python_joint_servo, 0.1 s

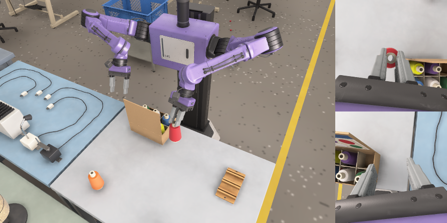R joints 127 58 68 132 60 82 40, 467 -152 204, 51 11 -85, 22 -98 0, 60. L joints 148 47 40 115 84 60 30, 549 198 224, 51 -11 -85, -21 -98 0, 20. Torso joints 687. Base. Camera 1154 535 1007, -59 -36 -72, -47 88 -5
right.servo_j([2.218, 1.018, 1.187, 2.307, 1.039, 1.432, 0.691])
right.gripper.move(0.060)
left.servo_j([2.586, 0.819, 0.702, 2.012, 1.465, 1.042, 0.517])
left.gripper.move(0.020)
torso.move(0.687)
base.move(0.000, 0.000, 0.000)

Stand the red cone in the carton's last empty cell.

right.servo_j([2.249, 1.095, 1.151, 2.291, 1.009, 1.464, 0.657])
left.servo_j([2.690, 0.822, 0.759, 2.164, 1.488, 1.113, 0.595])
left.gripper.move(0.000)
